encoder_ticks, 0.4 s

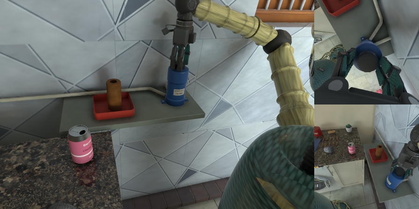R joints 128 47 88 107 123 106 -136, 599 -180 1119, 0 0 -100, 35 -94 0, 66. Torso joints 416. Base. Camera 72 490 1444, 58 -61 -54, -70 -71 6
3504,2581,3046,3263,3447,3255,496,66,416,0,0,2048

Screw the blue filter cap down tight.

3515,2581,3032,3264,3451,3249,512,41,416,0,0,2048
